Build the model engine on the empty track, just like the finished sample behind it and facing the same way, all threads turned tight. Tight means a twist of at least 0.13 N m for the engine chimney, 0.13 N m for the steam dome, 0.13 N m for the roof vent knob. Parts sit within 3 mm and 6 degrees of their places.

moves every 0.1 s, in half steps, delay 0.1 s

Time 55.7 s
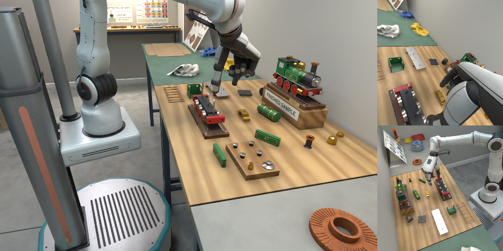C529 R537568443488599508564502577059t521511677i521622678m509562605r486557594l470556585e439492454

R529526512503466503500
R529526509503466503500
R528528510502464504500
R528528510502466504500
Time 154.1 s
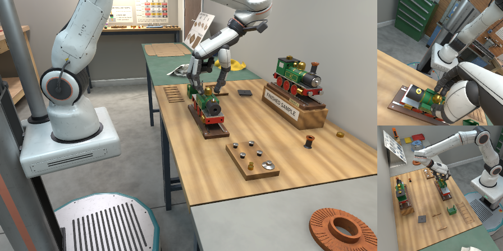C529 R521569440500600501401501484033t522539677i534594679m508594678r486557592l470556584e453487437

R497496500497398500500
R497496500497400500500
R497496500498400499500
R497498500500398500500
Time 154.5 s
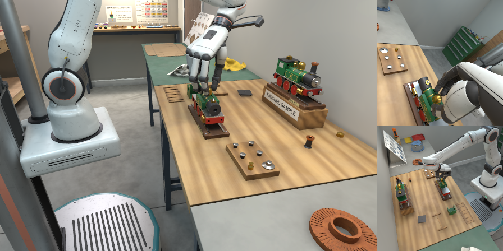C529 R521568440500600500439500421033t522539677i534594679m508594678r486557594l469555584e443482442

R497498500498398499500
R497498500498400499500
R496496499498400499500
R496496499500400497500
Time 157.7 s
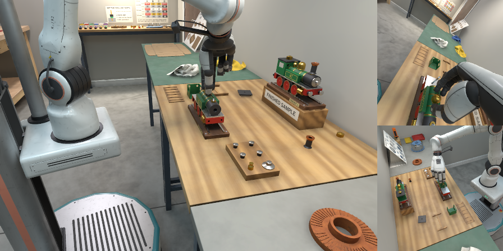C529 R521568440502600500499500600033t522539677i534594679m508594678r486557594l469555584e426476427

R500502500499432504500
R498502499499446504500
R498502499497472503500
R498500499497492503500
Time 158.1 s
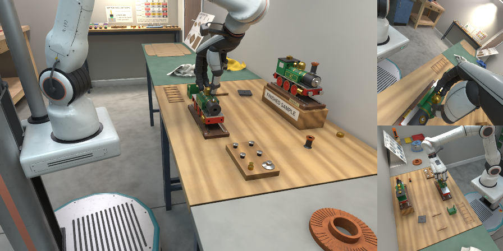C529 R521569440501600501454500589033t522539677i534594679m508594678r486557594l469555584e441481427

hold
R498500499499500502500
Rt500503500i499495500m501497500
Rt500505500i499493500m501494500
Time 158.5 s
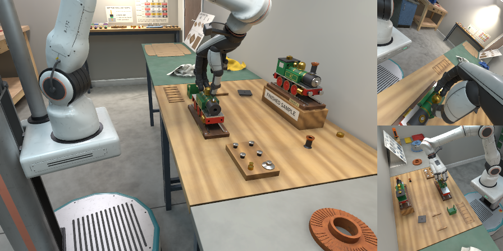C529 R521569440500600500454500589032t522540677i534594679m508594678r486557594l469555584e442481427

Rt500505500i500493500
Rt499505500i500493500m500494500
Rt499504500i500493500m500494500
R498498499t500501500i500498499m500494500
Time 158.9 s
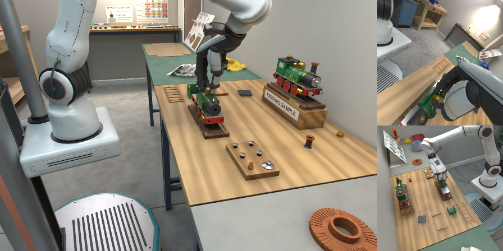C529 R521569440500600500454500589019t521545677i534586679m509586678r486557594l469555584e442481427

Rt500503499i499495498m500498499
Rt501509498i499493498m499497498r500500498l501501498
R498500499500502500500t501514496i498491498m499494497r500500496l501501496
R498500499500522500500t501515496i498490497m499493497r500500496
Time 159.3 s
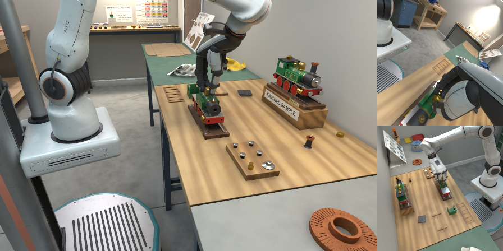C529 R521569440500600500454500589017t522546677i534584679m509585678r486557592l470556583e442481427

R498500499498544499500m500494497r500500496l501501496
R497500497498562499500r500500496l501501497
R497500497500574497500r500501496l501501497
R497500497500580497500r500501496l500501497
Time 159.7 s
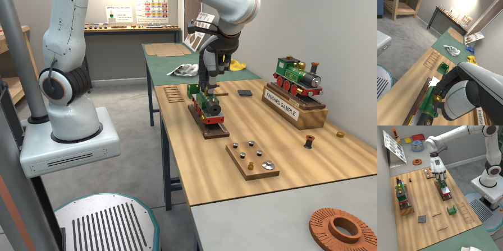C529 R521569440499600499496501600015t520547677i534584679m509584678r486558586l470557578e431477427

R498500499500580497500
R497500500500578497500t503514496r499501496l500501497
R496500499500576497500
R497500500498570496500r500501497l500501497
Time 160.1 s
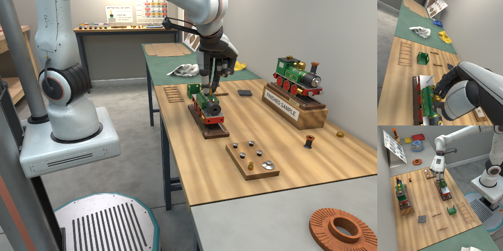C529 R521569440498600500546501589015t520547677i534584679m509584678r486559582l470558574e417474429

R497500500498564496500
R497500500498558496500m500495498r500502498l500501499
R497500500500554497500
R497500500500548497500
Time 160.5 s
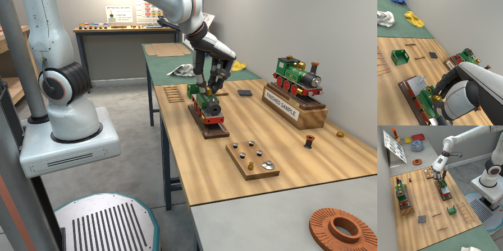C529 R521569440499600500582500557016t521547677i534584679m509584678r486560580l469560572e402474433

R499500502498542499500
R499500502497540500500
R497500500498536499500
R499500502498534499500
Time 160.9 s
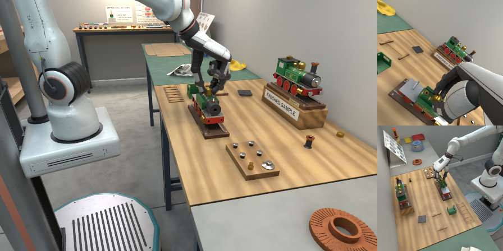C529 R520569440500600501597500525016t520547677i534584679m509584678r486560580l469560572e391475433

R499500502498532499500
R499500502497530500500
R499500502497530500500
R499500502500530500500t504514496r499501499
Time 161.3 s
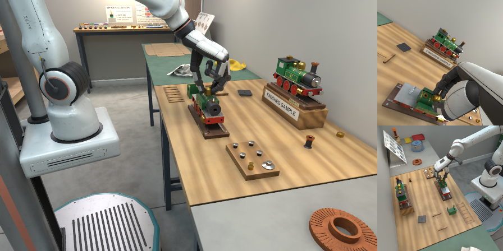C529 R520569440500600500600500501016t520547677i534584679m509584678r486561580l469560572e388475431

R499500502500532500500
R499500502499536502500
R499500502497536500500
R499500502497542500500
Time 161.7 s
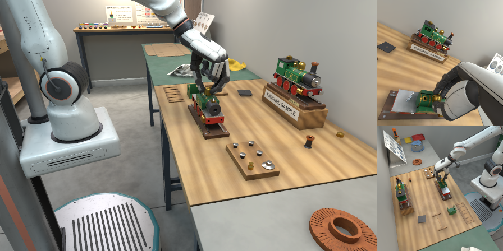C529 R520569440501600501598500479016t520547677i534584679m509584678r485561579l469560572e388475430

R500500503499550502500
R502500501499560502500
R502500501499570502500
R502500501499582502500
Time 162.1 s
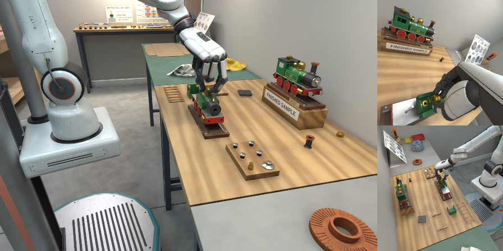C529 R520569440501600501576500435016t521547677i534584679m509584678r485561579l469560572e397474429

R502500501497590503500
R503500503497596503500
R504500501500596503500
R503500500500598503500t505514496i498490497
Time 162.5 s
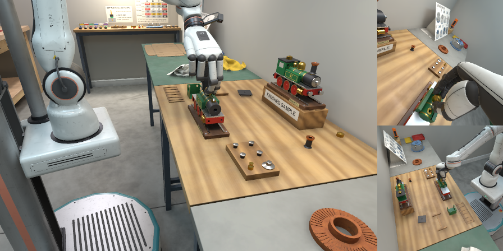C529 R521569440502600501516500401016t521547677i534584679m509584678r485561579l469560572e417474436

R500500500499600504500
R501500498499600504500
R503500500500602503500
R501500498503600503500
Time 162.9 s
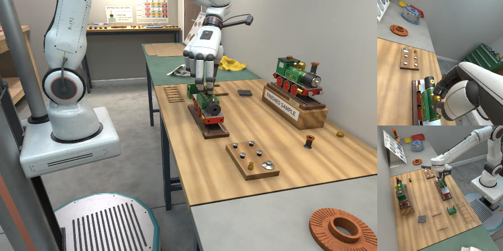C529 R521569440502600499451500413016t521546677i534584679m509584678r485561579l469560572e434479441

R500500497503600503500
R501500498502602501500
R500500497502602501500
R500498497503594500500
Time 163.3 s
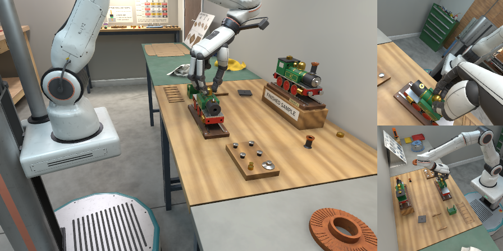C529 R521569440501600498404500471016t521547677i534584679m509584678r485561579l469560572e450485440

R500498497503588500500
R498498496503572500500
R498498496503554500500
R497498497504528498500
